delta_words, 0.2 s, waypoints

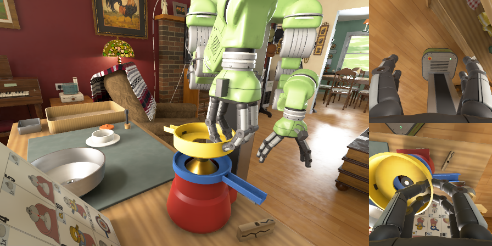R 98 169 358, 0 100 1, 69 1 -73, 0, tips 18 -4 145, 18 7 145, -18 7 145, -18 -5 146. L 350 322 560, 0 100 0, -99 0 13, 126, tips 18 74 147, 18 -74 147, -18 -74 147, -18 74 147. Base. Camera 395, 1 34 94, 100 -4 0

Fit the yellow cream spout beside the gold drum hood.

R left 2 down 2 tipaway 0t500532476i500456463m500456462r500545459 L right 0 tipaway 0 B500500500
